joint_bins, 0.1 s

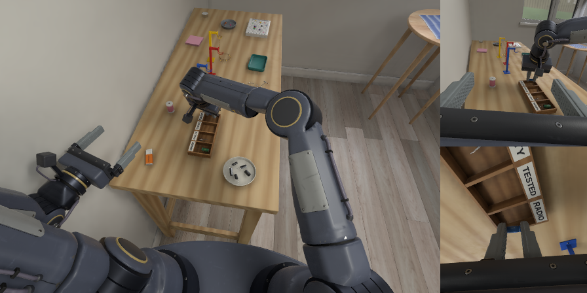R joints -21 78 30 49 108 -70 -98, 632 97 45, 35 -14 -93, 38 93 1, 19. L joints 57 6 -3 144 95 75 11, 364 301 216, 93 -35 -7, -35 -94 1, 110. Torso joints 478. Camera 44 8 681, 57 5 -82, 9 -100 0

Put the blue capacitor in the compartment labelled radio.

128 131 127 127 127 130 129 37 128 128 128 128 128 128 128 255 128
